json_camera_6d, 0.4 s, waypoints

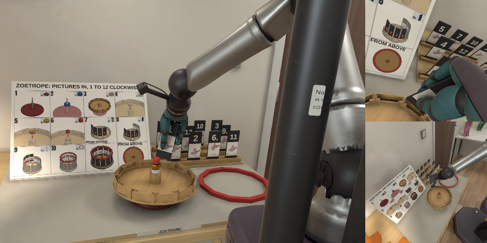R -58 67 982, -22 94 26, 0 -27 96, 0, tips 15 39 124, 21 55 125, 4 53 125, -12 50 122, -27 51 109. Base. Camera 460, 8 -96 -26
{"arm": {"position": [-0.058, 0.067, 0.982], "rotation": [-0.976, -0.210, -0.062, -0.003, -0.268, 0.964], "gripper": 0.000, "thumb": [0.015, 0.039, 0.124], "index": [0.021, 0.055, 0.125], "middle": [0.004, 0.053, 0.125], "ring": [-0.012, 0.050, 0.122], "little": [-0.027, 0.051, 0.109]}, "base": [0.000, 0.000, 0.000]}

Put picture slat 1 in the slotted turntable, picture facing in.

{"arm": {"position": [-0.057, 0.076, 0.984], "rotation": [-0.976, -0.212, -0.053, 0.006, -0.267, 0.964], "gripper": 0.000, "thumb": [0.016, 0.045, 0.122], "index": [0.020, 0.050, 0.124], "middle": [0.004, 0.052, 0.124], "ring": [-0.012, 0.049, 0.122], "little": [-0.027, 0.051, 0.109]}, "base": [0.000, 0.000, 0.000]}
